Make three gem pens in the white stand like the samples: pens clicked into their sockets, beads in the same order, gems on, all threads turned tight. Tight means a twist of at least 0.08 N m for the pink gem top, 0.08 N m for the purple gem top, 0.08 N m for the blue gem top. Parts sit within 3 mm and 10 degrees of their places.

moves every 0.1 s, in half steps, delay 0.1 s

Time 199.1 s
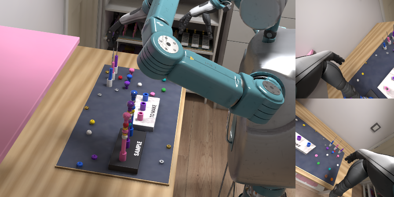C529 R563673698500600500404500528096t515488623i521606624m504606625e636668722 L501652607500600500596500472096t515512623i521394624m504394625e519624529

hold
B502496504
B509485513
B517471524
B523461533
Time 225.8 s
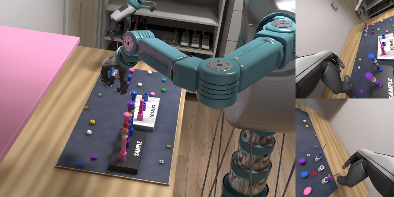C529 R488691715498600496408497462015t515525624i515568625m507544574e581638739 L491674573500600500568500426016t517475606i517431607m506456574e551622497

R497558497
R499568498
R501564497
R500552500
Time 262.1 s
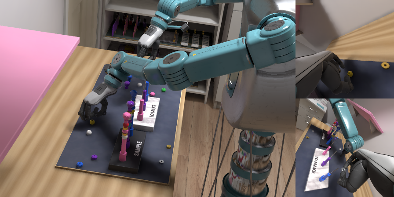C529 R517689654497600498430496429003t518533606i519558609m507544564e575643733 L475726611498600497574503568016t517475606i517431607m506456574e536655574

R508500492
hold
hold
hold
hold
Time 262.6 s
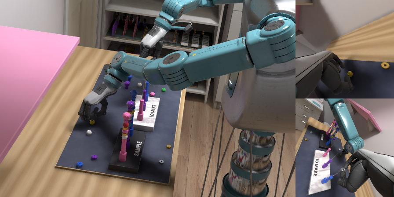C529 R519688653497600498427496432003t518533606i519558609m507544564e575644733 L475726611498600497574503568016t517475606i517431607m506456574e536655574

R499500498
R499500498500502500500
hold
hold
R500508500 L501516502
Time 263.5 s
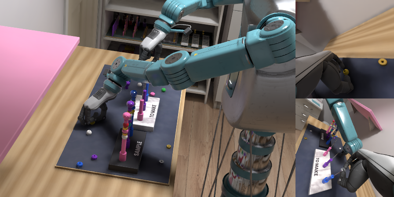C529 R519692652497600498426496432003t518533606i519558609m507544564e575646732 L475732612498600497574503568016t517475606i517431607m506456574e538656578

R500546500
R500550500
R497548499 Lt502501501
R497538499 Li500500501
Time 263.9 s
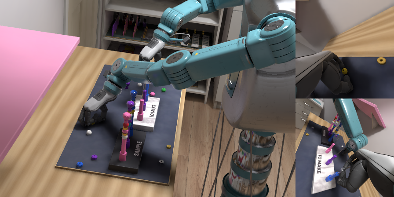C529 R519701652498600498426497432003t518533606i519558609m507544564e577649731 L475732612498600498574503568015t516474605i517431607m506456574e539656580

R500528500 Lt502501502
hold
R498504501
Lt503501502
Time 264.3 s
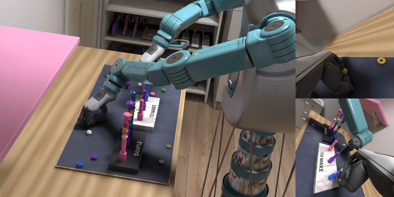C529 R519706652497600498426496432003t518533606i519558609m507544564e577652730 L475732612498600498574503568015t516474606i517432608m506456574e539656580

hold
Rt500501500i500495497
R498494501
R498480501 Lt503501502i499500501
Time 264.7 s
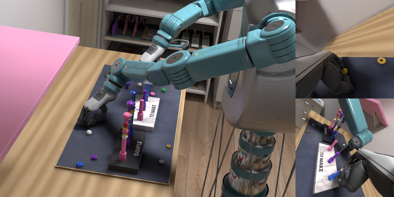C529 R519706652497600498426496432003t518533607i518558608m507544564e577652730 L475732612498600498574503568015t516475606i517432608m506456574e539656580

R498468501
R498466501e492478508 Lt504501502
R500466500
R500464500t500502498i501495497
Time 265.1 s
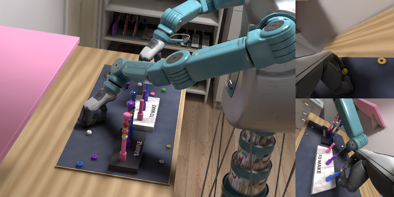C529 R519699652497600498426496432003t518532607i518557608m507544564e576649731 L474732612498600498574503567015t516475606i517432608m506456574e539656580

R497464499t500504498i501495498 Li499499500
R496464500
R498466501 Lt505501502
R498468501
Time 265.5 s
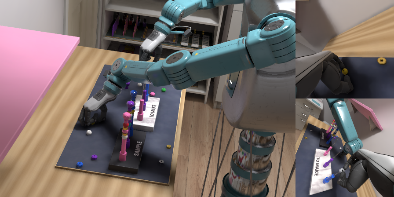C529 R519692652497600498426496432003t518532607i519556608m507544564e575646732 L474732612498600498574503567015t516475606i517432608m506456574e539656580

R500476500
Li500499500
hold
hold
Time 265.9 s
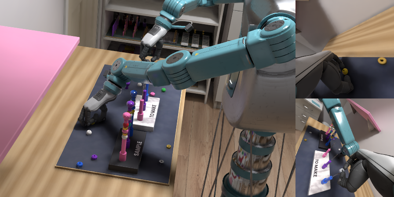C529 R519687652497600498426496432003t518532608i519556608m507544564e574644733 L475732612498600498574503567016t517475606i517431608m506456574e539656579

hold
hold
R496502500 Li500501500
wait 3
R494502502
R493502503 Lt505500501
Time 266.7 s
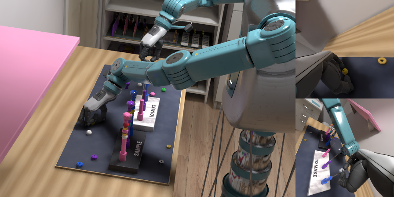C529 R519688652497600498426496432003t518532608i519556608m507544564e574644733 L475732612498600498574503567016t517475606i517432608m506456574e539656579

hold
hold
hold
R498508501
R498516501
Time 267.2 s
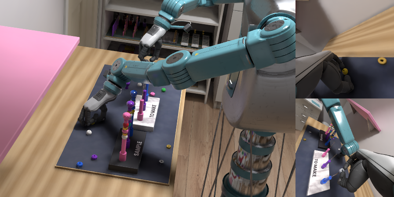C529 R518688652497600498426496432003t518532608i519556608m507544564e574644732 L474732612498600498574503567016t518475606i517432608m506456574e539656579

R498522501
R498526501
R498536501
R498548501 Lt503500502
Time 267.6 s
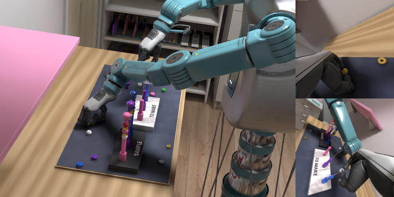C529 R518692653497600498426496432003t518532608i519556608m507544564e575646732 L474732612498600498574503568016t518475606i517432608m506456574e539656580

R498552501
R498548501 Lt502501502
R498538501 Li500499500
R498528501
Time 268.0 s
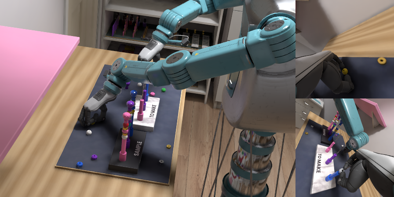C529 R518703653497600498426497432003t518532608i519556608m507544564e576650731 L474732612498600498574503567015t518474606i517432608m506456574e539656580

R500516500 Lt501501502
hold
Li500501500
hold
hold
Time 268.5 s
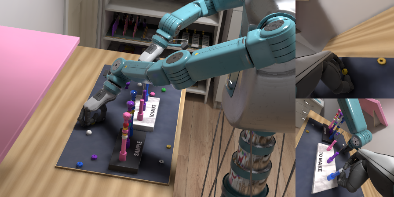C529 R518705653497600498426496432003t518532608i519556608m507544564e577652730 L474732612498600498574503568015t518474606i517432608m506456574e539656580

hold
Rt500505497i500496499 L502506499
L502504499t501502502
R498500501
hold
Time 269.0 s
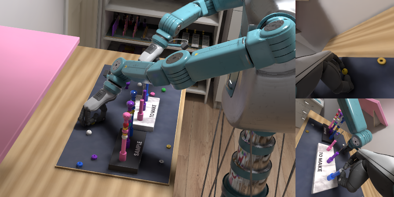C529 R518705653497600498426496432002t518533607i518557609m507544564e577652730 L474732612498600498574503568015t518474607i517432608m506456574e539656580

hold
Rt500502499i500497499 Lt500496500i501505500
Rt500499500i500499500 Lt500495500
Ri500501500 Li501505500
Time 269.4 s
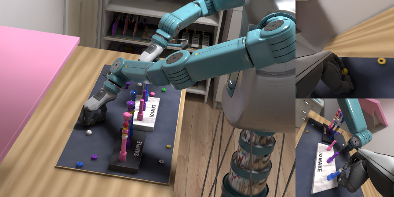C529 R518705653497600498426496432002t518533607i518557610m507544564e577652730 L475732612498600498574503568013t518473607i518434608m506456574e539656580

Rt500498500i500502500 Lt500497500i500505500
Rt500497500i499505499m500500501 Li500505500
Rt499492501i499510499m500499505 L498504494t500497500i500505500
Rt499492500i499510499m500500506 Lt500496500i500505500
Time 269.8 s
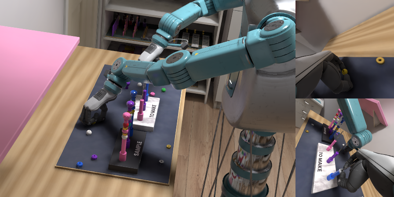C529 R518705653497600498426496432006t518531607i518560609m507544565e577652730 L475732613498600498574503567008t517471607i518440608m506457574e539656580

Rt499496499i499507499m500500506 Lt501495500i501505500
Rm500500505 Lt500499499i500501499
Rm500500504 Lt501497498i501503498m500500498
Lm500500497
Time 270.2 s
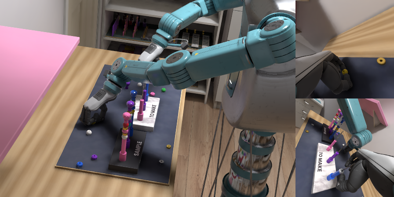C529 R518705653497600498426496432016t517525606i517568608m507544572e577652730 L475732612498600498574503568006t517470607i518442608m506457574e539656580

Lt500496499i500504499m500500497
Lt500498499m500500497
Lm500500497
hold
